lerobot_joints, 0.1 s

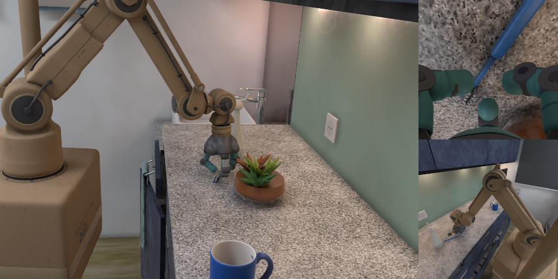R joints -20 43 148 -3 87 40, 540 178 885, 6 -3 -100, 94 -34 7, 31, tips 0 -26 110, 23 13 109, -23 13 110. Torso joints 127. Camera 469 -1083 1420, 2 95 -33, 100 -1 5
{"j1.pos": -20.3, "j2.pos": 43.3, "j3.pos": 147.8, "j4.pos": -2.7, "j5.pos": 87.1, "j6.pos": 40.5, "grip.pos": 24, "thumb_x.pos": 0.0, "thumb_y.pos": -26.0, "thumb_z.pos": 109.9, "index_x.pos": 22.7, "index_y.pos": 13.1, "index_z.pos": 109.2, "middle_x.pos": -22.6, "middle_y.pos": 13.0, "middle_z.pos": 109.6, "t1.pos": 126.6}

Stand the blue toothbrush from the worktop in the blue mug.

{"j1.pos": -20.4, "j2.pos": 45.1, "j3.pos": 149.4, "j4.pos": -2.7, "j5.pos": 87.2, "j6.pos": 40.5, "grip.pos": 24, "thumb_x.pos": 0.0, "thumb_y.pos": -26.2, "thumb_z.pos": 110.0, "index_x.pos": 23.2, "index_y.pos": 12.8, "index_z.pos": 109.4, "middle_x.pos": -23.0, "middle_y.pos": 12.7, "middle_z.pos": 109.2, "t1.pos": 126.7}
